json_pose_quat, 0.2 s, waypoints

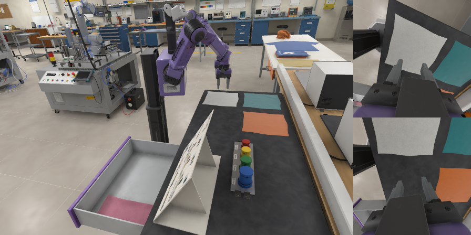R 382 -91 971, 0 0 -100, 100 -2 0, 50. L 387 112 972, 0 0 -100, 100 -2 0, 50. Base. Camera 222 -1414 1502, -11 86 -50, 99 9 -7
{"right": {"position": [0.382, -0.091, 0.971], "rotation": [0.001, -0.715, -0.700, 0.002], "gripper": 0.050}, "left": {"position": [0.387, 0.112, 0.972], "rotation": [0.001, 0.715, 0.699, -0.002], "gripper": 0.050}, "base": [0.000, 0.000, 0.000]}

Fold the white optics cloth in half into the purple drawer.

{"right": {"position": [0.381, -0.092, 0.971], "rotation": [0.001, -0.715, -0.700, 0.001]}, "base": [0.000, 0.000, 0.063]}
